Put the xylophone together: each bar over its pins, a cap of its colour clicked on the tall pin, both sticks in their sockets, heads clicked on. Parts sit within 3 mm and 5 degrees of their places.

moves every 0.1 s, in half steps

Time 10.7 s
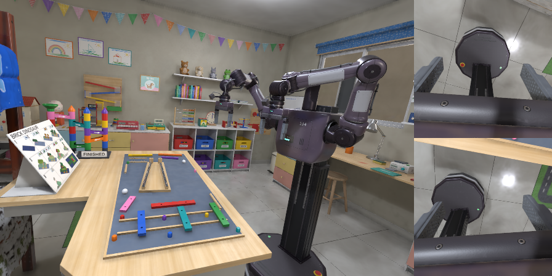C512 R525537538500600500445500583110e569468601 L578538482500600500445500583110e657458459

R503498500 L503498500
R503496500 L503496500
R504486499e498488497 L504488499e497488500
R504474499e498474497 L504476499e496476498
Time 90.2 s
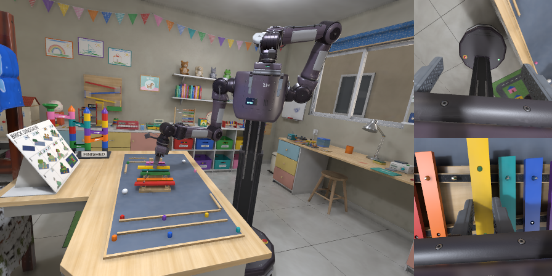C512 R438601508475597494476499597025e515556576 L560492477500600500404500527110e635412510

R529506446
R518506471
R507500490
hold
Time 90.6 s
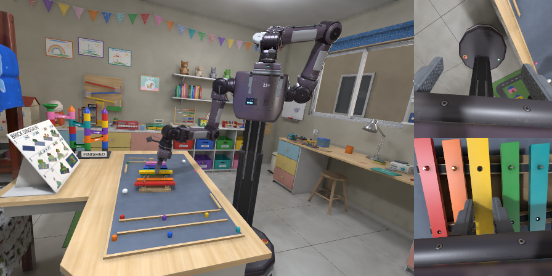C512 R442602500475597494477500597025e512556574 L560492476500600500404500527110e635412510

hold
hold
R500506503
R498514504
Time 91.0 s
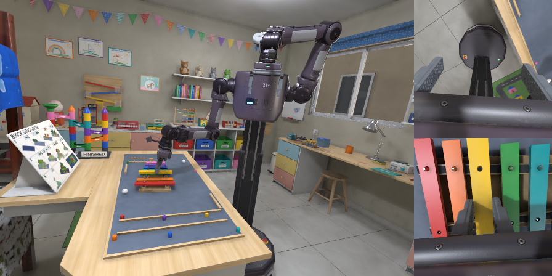C512 R442603500475597494476500597025e512556574 L560492477500600500404500527110e635412510

R498520504
R500520503500500503500
R503522500
R503518500
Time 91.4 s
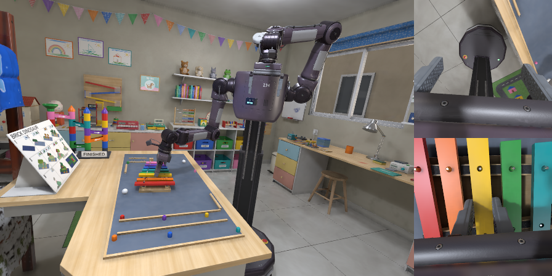C512 R441608501474596494476500597025e513556574 L560492477500600500404500527110e635412510

R503508500
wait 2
R503498500500500500510
R503498500500500500508
hold
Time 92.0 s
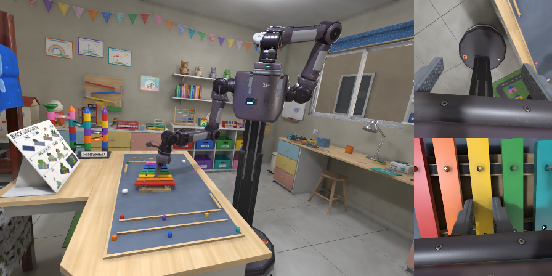C512 R441609501474596494476499597025e513556574 L560492477500600500404500528110e635412510

hold
R501498502
hold
R501490502
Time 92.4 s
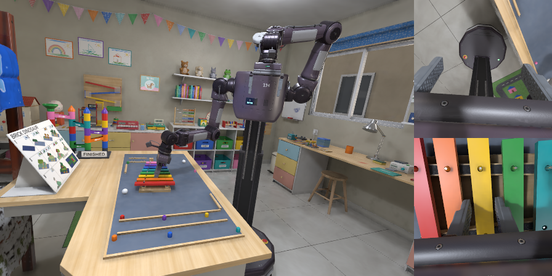C512 R441609501474596494476500597033e513556574 L561492476500600500404500527110e635412510

R501474502
R519470486500490500500
R548478454500472500500
R572490429500458500500
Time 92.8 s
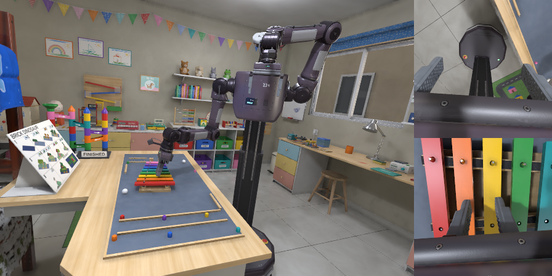C512 R446604496475596492467500594033e513556574 L560492477500600500404500527110e635412510

R585496416500448500500
R588500414500442500500
R588502411499440498500
R589502413499440498500
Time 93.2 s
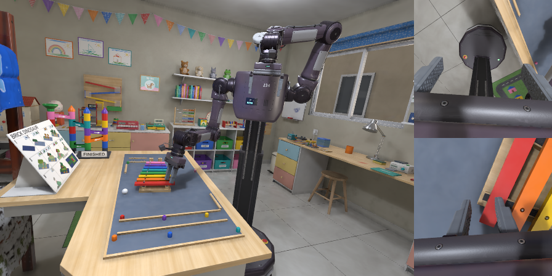C512 R465604477481597482431499572033e514557568 L561492476500600500404500527110e635412510

R589502413499442498500
R588502414500442500500
R591500414500442500500
R589500415499442498500
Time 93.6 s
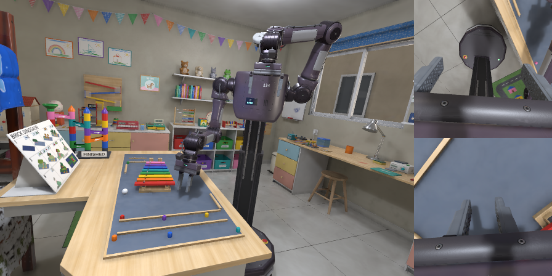C512 R484605457491597476406499535033e515556557 L561492476500600500404500527110e635412510

R589502415499440498500
R587502419497442500500
R583500425497446500500
R567500440500456500500
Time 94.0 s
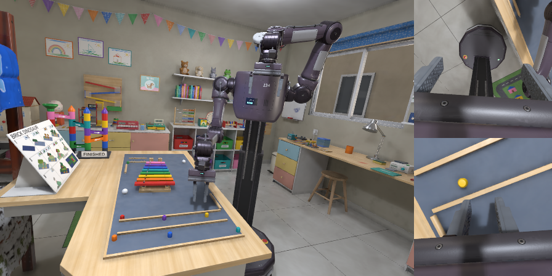C512 R503606439502597474400500491033e517553542 L561492476500600500404500527110e635412510

R546500461500472500500
R523500480500486500500
R510498493499494498500
hold
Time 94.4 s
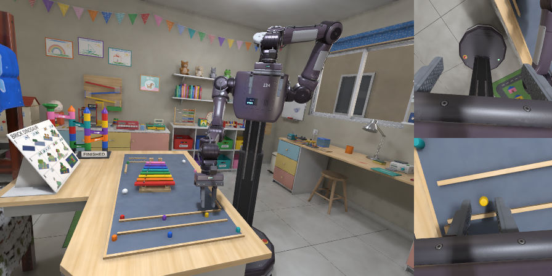C512 R510606433506597475403500477033e518551536 L561492476500600500404500527110e635412510

R501498504500500500500
hold
hold
hold
hold
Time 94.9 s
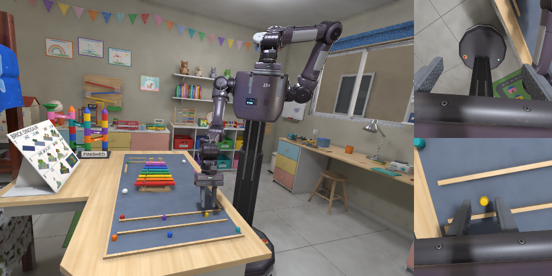C512 R510606433506597475403500476033e518551536 L561492476500600500404500527110e635412510

R498500501
hold
R500498503
hold
hold
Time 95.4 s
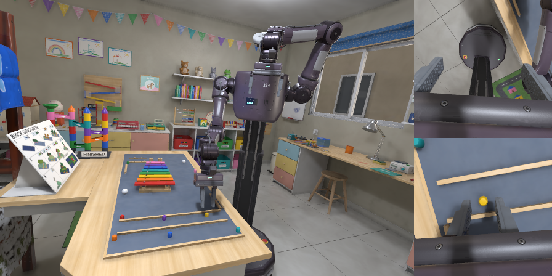C512 R509606433506597475403500477033e518551536 L561492476500600500404500527110e635412510

R500508503500500500497
R501520504
R501530504
R501536504
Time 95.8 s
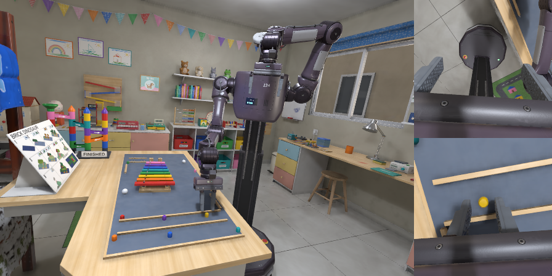C512 R510612433506597475403500476032e517551536 L561492476500600500404500527110e635412510

R500532503
R500524503
R501510502
R501502502
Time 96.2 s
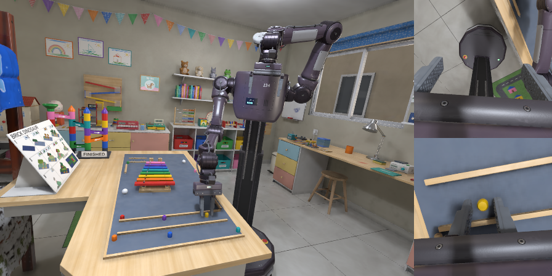C512 R509617433506597475403500477030e516550536 L561492476500600500404500527110e635412510

hold
hold
R501498502500500500470
hold
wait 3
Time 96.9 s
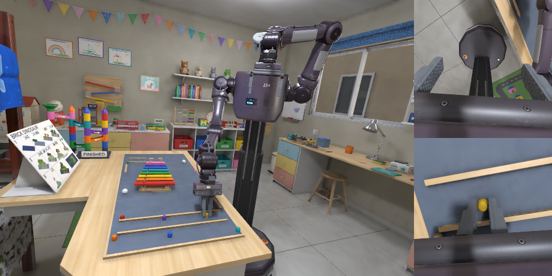C512 R509617433506597475403500477015e516550536 L561492476500600500404500527110e635412510

hold
R501494502
R501480502
R495466506500502500500
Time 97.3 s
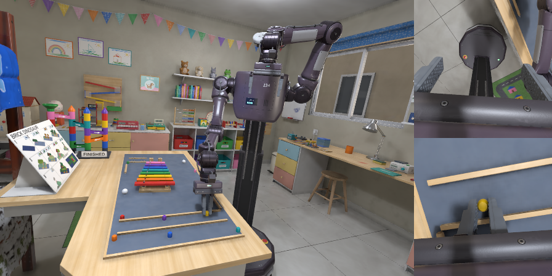C512 R509614433506597475403500477014e516551536 L561492476500600500404500527110e635412510

R466462531500514500500
R430466557500528500500
R409476576500536500500
R401484582500540500500
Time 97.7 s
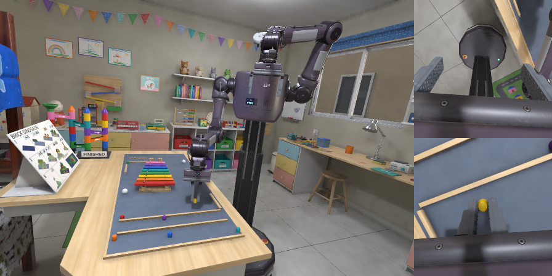C512 R494607446501597474400500498014e517554546 L561492477500600500404500527110e635412510

R398490584500542500500
R397490583500544500500
R399490581501544502500
R400490583501542502500
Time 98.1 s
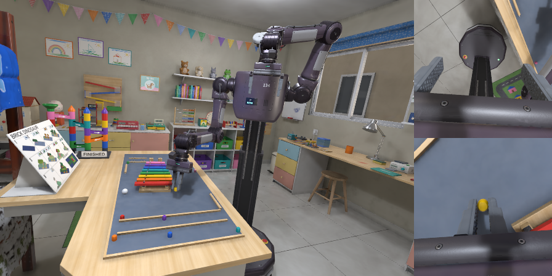C512 R471605464492597475405500531014e517556557 L561492476500600500404500527110e635412510

R401490585501542502500
R399490586500542500500
R398490584500542500500
R401490585501544502500
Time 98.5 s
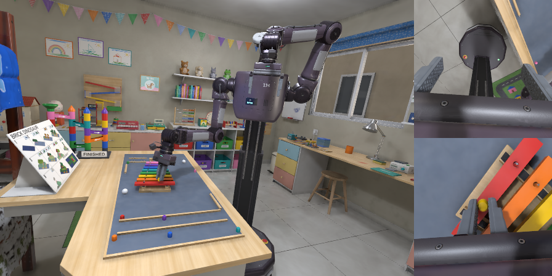C512 R448604483485597479420501560014e518557561 L561492477500600500404500527110e635412510

R405488579501542502500
R412490573500536500500
R436492555501526502500
R462494536501518502500
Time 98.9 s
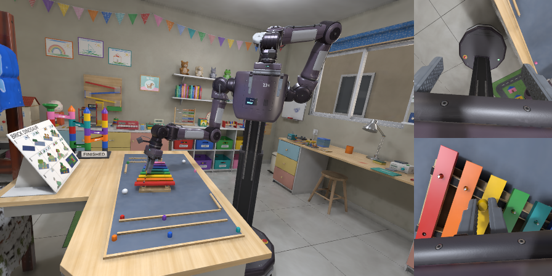C512 R431602497480597484437500578014e514557561 L560492477500600500404500527110e635412510

R485496516
hold
hold
hold
hold
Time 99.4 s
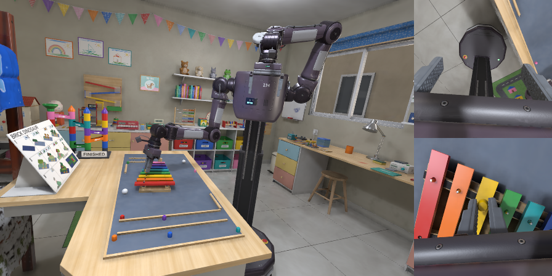C512 R429602498480597484439500579014e513557561 L560492477500600500404500527110e635412510

hold
hold
R504496499
hold
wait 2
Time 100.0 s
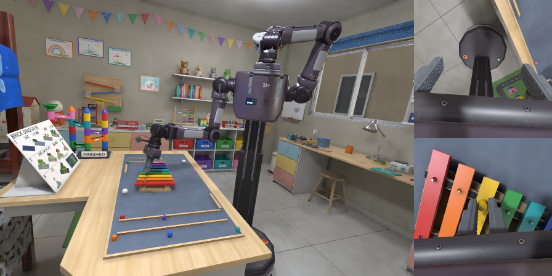C512 R430602498480597484439500579014e513557561 L560492477500600500404500527110e635412510

R502506503500502500500
R501514504
R500518503
R501520502
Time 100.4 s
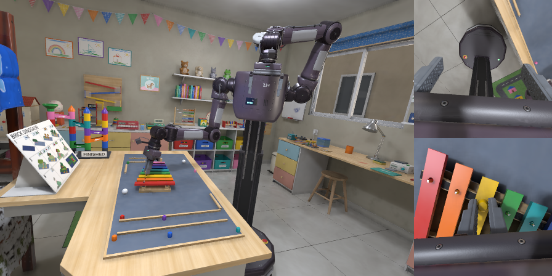C512 R429605498480597484439500579014e513557562 L560492477500600500404500527110e635412510

R504520502
R505518504
R506520505
R506526505
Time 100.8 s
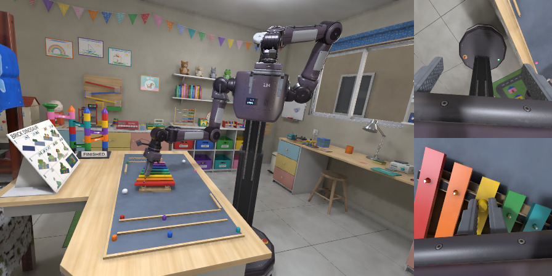C512 R430606498478596483439500579014e513557562 L561492477500600500404500527110e635412510

hold
hold
hold
R505514504
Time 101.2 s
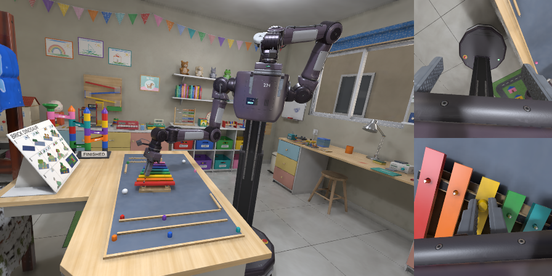C512 R429606498478596483439500580014e513557562 L561492477500600500404500528110e635412510

R504502502
R502500503
hold
hold
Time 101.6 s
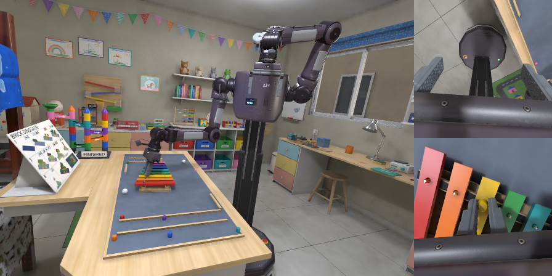C512 R430606498480597484439500579014e513557562 L560492476500600500404500527110e635412510

hold
R502500503500500500514
hold
hold
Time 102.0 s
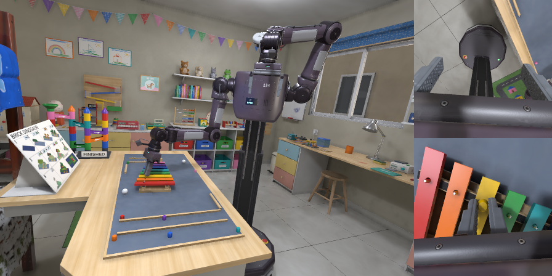C512 R430606498479596484439500579014e513557562 L561492477500600500404500527110e635412510

hold
hold
hold
R503494500
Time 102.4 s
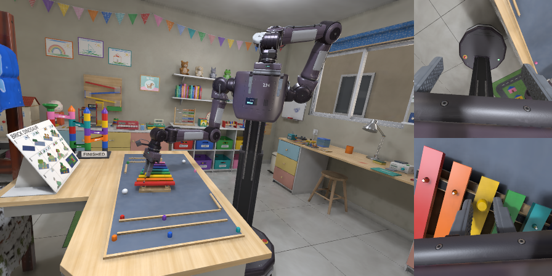C512 R430607498480597484439500579028e513557562 L560492477500600500404500528110e635412510

R503480500
R499466506500498500500
R482464529502490499500
R459472556505480496500
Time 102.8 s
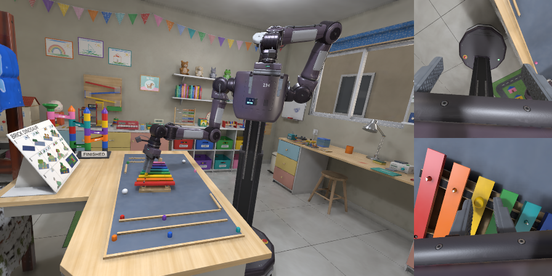C512 R428601501480597484437500577028e513557561 L561492476500600500404500527110e635412510

R442488579505470494500
R433504593505466494500
R429510598506466495500
R429510601508464497500
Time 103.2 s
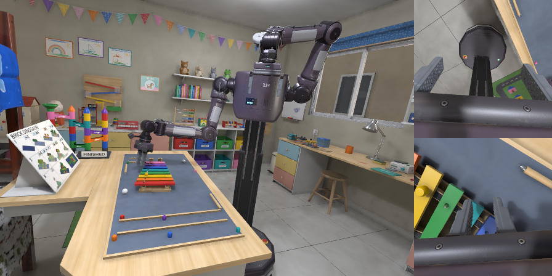C512 R413601520489598484420500560028e505554554 L560492477500600500404500528110e635412510

R429510601508464497500
R429510601508466497500
R429510601508466497500
R430510600509466498500
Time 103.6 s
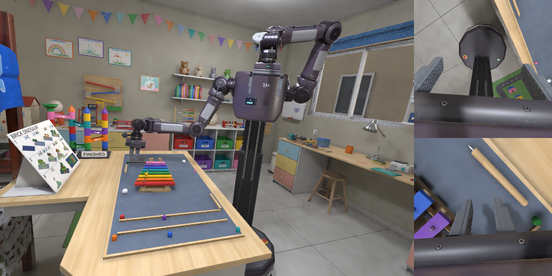C512 R397604542496599487407501536028e487549559 L560492477500600500404500527110e635412510

R432508596509466498500
R438508587507470500500
R456506565506478501500
R476502541503486500500
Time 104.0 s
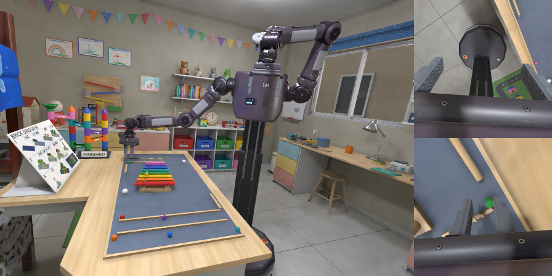C512 R383607560499600492401501514028e470537570 L560492477500600500404500528110e635412510

R492498519
R501498504501500502500
hold
hold
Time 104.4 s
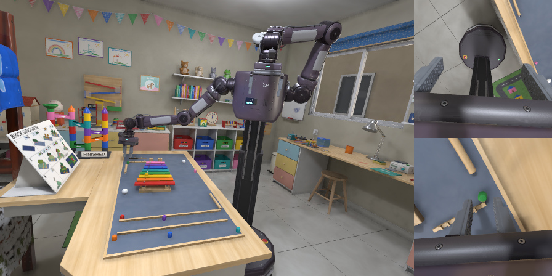C512 R381607562499600493401500511028e468536571 L561492476500600500404500527110e635412510

R503508500
R503520500
R503530500
R504536499
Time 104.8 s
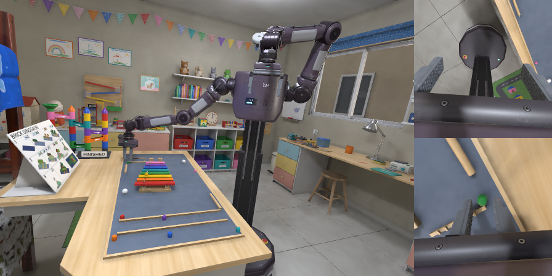C512 R381611562499600493401500512028e467535572 L560492477500600500404500527110e635412510

R504532499
R503520500
R502508503
hold
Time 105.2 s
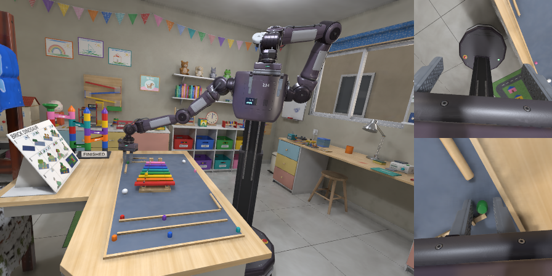C512 R381617562499600493401500512028e466533572 L560492476500600500404500527110e635412510

hold
hold
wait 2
R504496499
hold
